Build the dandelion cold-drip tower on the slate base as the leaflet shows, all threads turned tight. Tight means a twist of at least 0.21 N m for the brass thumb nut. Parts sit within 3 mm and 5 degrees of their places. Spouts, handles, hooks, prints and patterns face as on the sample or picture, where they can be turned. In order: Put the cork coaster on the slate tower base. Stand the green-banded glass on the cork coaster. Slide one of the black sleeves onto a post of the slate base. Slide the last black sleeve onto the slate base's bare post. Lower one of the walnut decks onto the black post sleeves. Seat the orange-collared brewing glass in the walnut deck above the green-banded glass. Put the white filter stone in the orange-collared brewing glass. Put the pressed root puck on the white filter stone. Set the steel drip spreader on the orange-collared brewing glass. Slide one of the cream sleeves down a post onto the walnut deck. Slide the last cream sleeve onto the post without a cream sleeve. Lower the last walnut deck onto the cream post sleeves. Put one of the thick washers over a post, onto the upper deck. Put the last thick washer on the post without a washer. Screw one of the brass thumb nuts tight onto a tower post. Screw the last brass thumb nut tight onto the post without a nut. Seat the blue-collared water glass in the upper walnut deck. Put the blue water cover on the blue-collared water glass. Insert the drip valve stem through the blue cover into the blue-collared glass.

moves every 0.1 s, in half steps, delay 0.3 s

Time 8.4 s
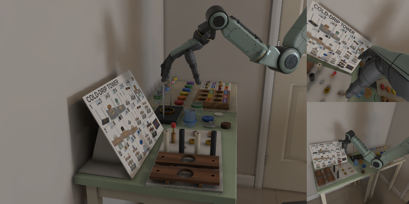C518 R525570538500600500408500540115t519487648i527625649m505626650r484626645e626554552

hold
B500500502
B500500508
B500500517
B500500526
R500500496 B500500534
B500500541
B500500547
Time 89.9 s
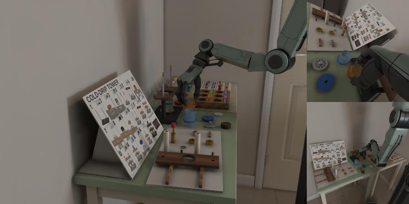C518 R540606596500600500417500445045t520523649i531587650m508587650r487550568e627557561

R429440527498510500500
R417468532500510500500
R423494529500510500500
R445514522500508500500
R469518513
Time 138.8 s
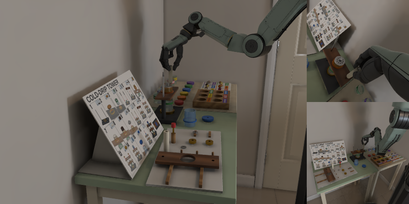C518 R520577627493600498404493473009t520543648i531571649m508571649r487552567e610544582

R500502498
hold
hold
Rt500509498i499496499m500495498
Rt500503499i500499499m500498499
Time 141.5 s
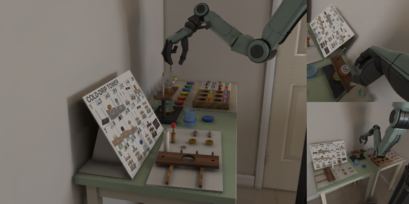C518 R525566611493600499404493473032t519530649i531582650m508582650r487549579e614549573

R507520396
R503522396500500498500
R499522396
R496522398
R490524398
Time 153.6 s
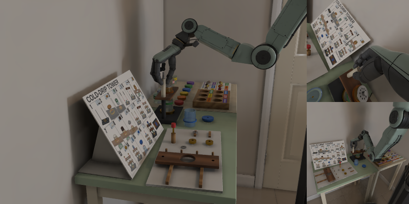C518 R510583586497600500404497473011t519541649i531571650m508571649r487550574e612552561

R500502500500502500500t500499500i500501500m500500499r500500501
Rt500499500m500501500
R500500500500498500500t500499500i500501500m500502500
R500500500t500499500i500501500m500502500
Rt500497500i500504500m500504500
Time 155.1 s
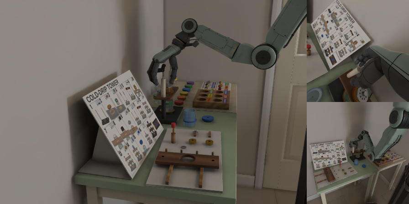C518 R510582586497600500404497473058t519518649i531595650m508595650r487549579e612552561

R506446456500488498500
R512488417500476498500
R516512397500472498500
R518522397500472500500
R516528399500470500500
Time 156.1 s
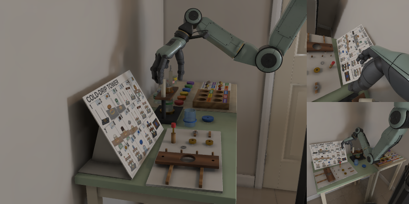C518 R515573551498600500418499443086t519503649i531609650m508608650r487549579e612553553

R514538405500472500500
R514542407498472500500
R516544407498472500500
R514546407500472500500
R514548409500474500500
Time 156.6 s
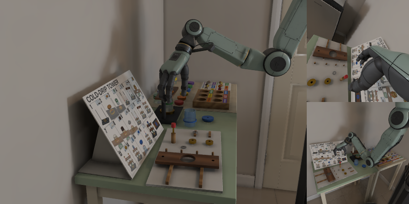C518 R519584525499600500436499423086t519503649i531609650m508608650r487549579e616555545

R512550411498474500500
R514556415498472500500
R512562419500474500500
R511570427500476500500
R509572440498476500500
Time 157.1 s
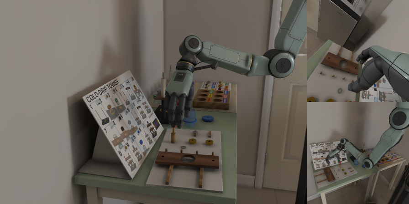C518 R523597499500600500459500409086t519503649i531609650m508608650r487549579e616555538

R504562460498482500500
R501550480498488502500
R500528494
hold
R500498502500500500500
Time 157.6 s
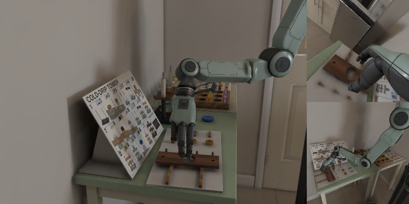C518 R526615483500600500479501402086t519503649i531609650m508609650r487549579e611553533

hold
R500502500
R500516502
R500528502
R500530502
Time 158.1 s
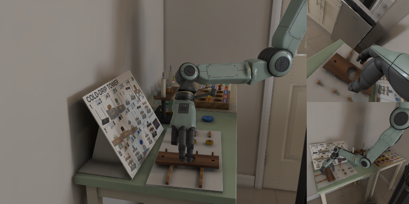C518 R526617483500600500480500402086t519503649i531609650m508609650r487549579e610553532

R500528500
R500518500
hold
hold
hold
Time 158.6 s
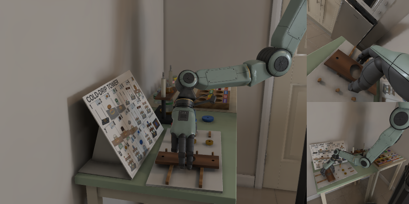C518 R526625483500600500480500402086t519503649i531609650m508609650r487549579e610553532

Ri500499500m500498500
Rt500503500i500496500m500495500
hold
Rt500503500i500496500m500495500
Rt500503500i500495500m500495500
Rt500503500m500495500
Rt500503500i500495500m500495500
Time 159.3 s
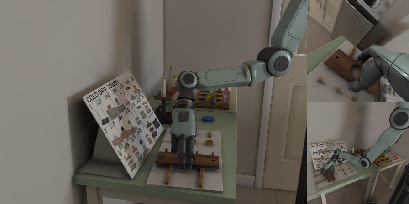C518 R526625483500600500480500402080t519506649i531605650m508604650r487549579e610553532

Rt500503500i500495500m500495500
Rt500499500i500495500m499500500
Ri499500500m500499500
Rt500509500i499497500m500496499r500500499
Rt501518499i499494499m500492498r500500496
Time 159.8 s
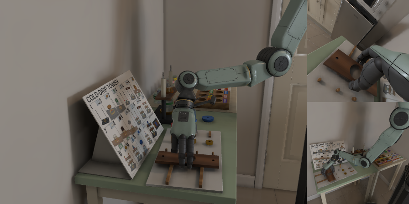C518 R526625483500600500480500402072t519508649i531599650m508598650r487549579e610553532

Rt501524498i500490499m500489498
Rr500500496
Rt501523498i500488499m500487498r500500497
Ri499488499r500500497
Rr500501497
R500494500
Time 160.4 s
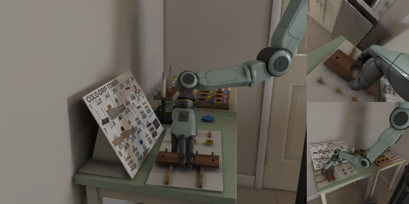C518 R526625483500600500480500402069t519510649i531598650m508598650r487549575e610553532

R500474502500504500500r500501497
R500452508500508500500
R499430524500516500500r500501497
R496416542500524500500
R495416560500530498500
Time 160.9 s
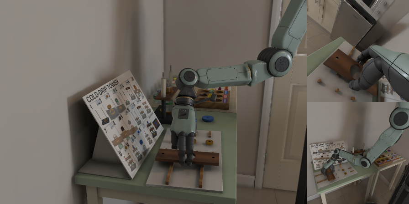C518 R526621484500600500478500402068t519510649i531597650m509597650r487550570e610553532

R493422572500532498500r500501499
R492430580500532500500
R490436583500532500500
R492440586502532498500
R492442588502534498500
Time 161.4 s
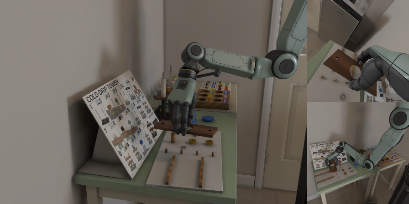C518 R525599499499600500455499411068t520510649i531597650m509597650r487551568e618556537

R490446591502534498500
R490448595502534500500
R490450595500534500500
R490454597500534498500
R488456599502534498500
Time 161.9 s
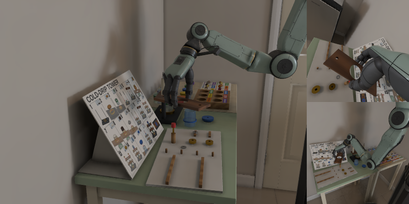C518 R522583523500600500429500430068t519510649i531597650m509597650r487552567e620557542

R490458599502534500500
R490460599502534500500
R490462599502534500500
R488464601502534500500
R490468603502536498500
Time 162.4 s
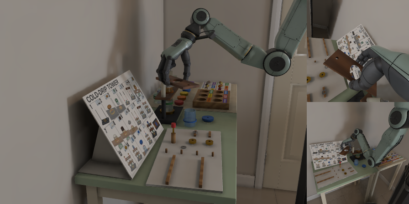C518 R520571549500600499410500456068t520510649i531597650m509597650r487552567e618556549

R488470603502536498500
R488474603502534500500
R491480605502534500500
R491488605502536500500
R490502601502534500500
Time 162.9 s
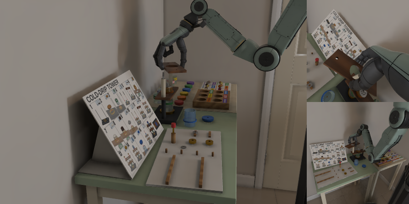C518 R517562577501600500401501488068t519510649i531597650m509597650r487552567e612553557

R490516593502532500500
R493532564502526502500
R497538534502516502500
R501526512502508500500
hold
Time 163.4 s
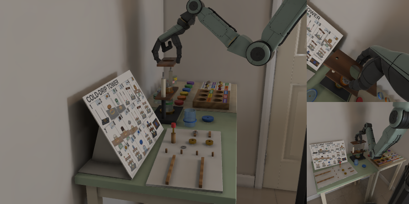C518 R514562604501600499402501520068t519510649i531597650m509597650r487552567e608549565

hold
hold
R500502500
R498504500502498502500
R496506498504498502500
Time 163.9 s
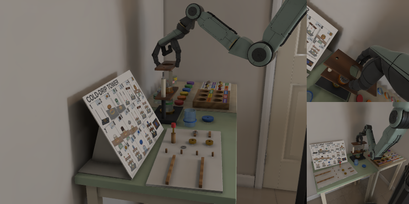C518 R514567607501600500403501525068t520510649i531597650m509597650r487552567e610550565

R498508498
R500510498
R500510500
R500508500
R500508500
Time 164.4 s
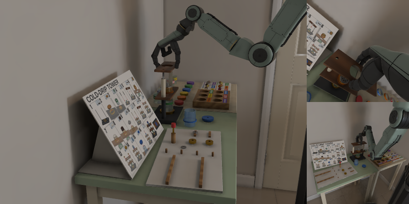C518 R514569607500600502403499524068t520510649i531597650m509597650r487552567e610550564

R500510500
R500510500
R500508500
R500508500
R500508500
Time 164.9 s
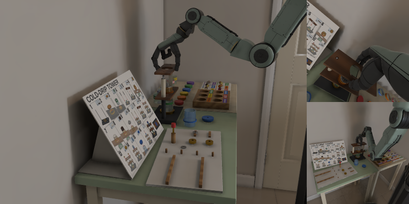C518 R514572607500600502403499524068t520510649i531597650m509597650r487552567e611551564

R500510500
R500510498
R500510498
R500510500
R502510500
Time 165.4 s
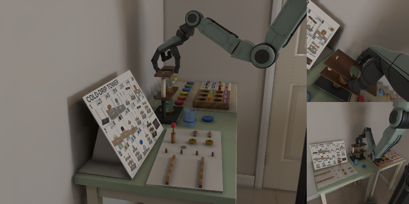C518 R514574607500600502403499524068t520510649i531597650m509597650r487552567e612551563

R502508500
R500504500
hold
hold
Rt500512500i500495500m499494499
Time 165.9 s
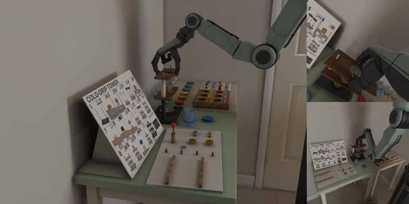C518 R514577607500600502403499524068t519510649i531597650m509597650r487552567e613552563

Rt501500500i500499500m500499500
Rt500499500i500501500m500501500
hold
Rt500501500i500501500m500501500
Rt500499500i500501500m500501500
Rt500496500i500506500m500506500r500500501
Rt500493500i500509500m500510500r500498505
Rt500496500m500508500r500497508
Rt500499500i500503500m500503500r500497508
R500496500t500502500r500499506
